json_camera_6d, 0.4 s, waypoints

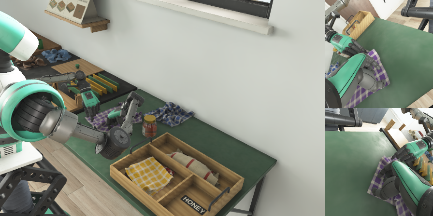R -233 112 1475, -4 85 52, -95 -20 26, 21, tips 15 22 124, 15 72 126, 7 43 74, -10 40 66, -21 39 59. L -383 49 1560, -4 86 52, -59 -44 68, 20, tips 15 -22 124, 15 -72 126, 6 -43 74, -10 -40 66, -22 -39 59. Base. Camera 888, 5 -85 -52
{"right": {"position": [-0.233, 0.112, 1.475], "rotation": [-0.321, 0.482, -0.815, -0.946, -0.199, 0.255], "gripper": 0.021, "thumb": [0.015, 0.022, 0.124], "index": [0.015, 0.072, 0.126], "middle": [0.007, 0.043, 0.074], "ring": [-0.010, 0.040, 0.066], "little": [-0.021, 0.039, 0.059]}, "left": {"position": [-0.383, 0.049, 1.560], "rotation": [-0.806, 0.278, -0.523, -0.591, -0.436, 0.679], "gripper": 0.020, "thumb": [0.015, -0.022, 0.124], "index": [0.015, -0.072, 0.126], "middle": [0.006, -0.043, 0.074], "ring": [-0.010, -0.040, 0.066], "little": [-0.022, -0.039, 0.059]}, "base": [0.000, 0.000, 0.000]}

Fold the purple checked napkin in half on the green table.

{"right": {"position": [-0.234, 0.115, 1.477], "rotation": [-0.322, 0.486, -0.813, -0.946, -0.197, 0.257], "gripper": 0.021, "thumb": [0.015, 0.021, 0.124], "index": [0.015, 0.071, 0.126], "middle": [0.007, 0.043, 0.074], "ring": [-0.010, 0.041, 0.065], "little": [-0.021, 0.039, 0.058]}, "left": {"position": [-0.383, 0.055, 1.563], "rotation": [-0.798, 0.282, -0.532, -0.601, -0.438, 0.669], "gripper": 0.020, "thumb": [0.015, -0.022, 0.124], "index": [0.015, -0.071, 0.125], "middle": [0.006, -0.043, 0.074], "ring": [-0.010, -0.040, 0.065], "little": [-0.021, -0.039, 0.060]}, "base": [0.000, 0.000, 0.000]}
